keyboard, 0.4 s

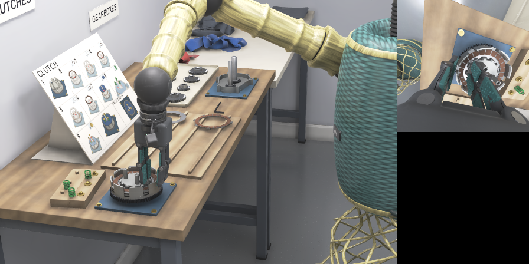R -133 722 1447, -5 100 2, -96 -6 28, 31. Base. Camera 793, -1 39 92, 100 3 0

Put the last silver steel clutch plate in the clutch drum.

> r9 z9
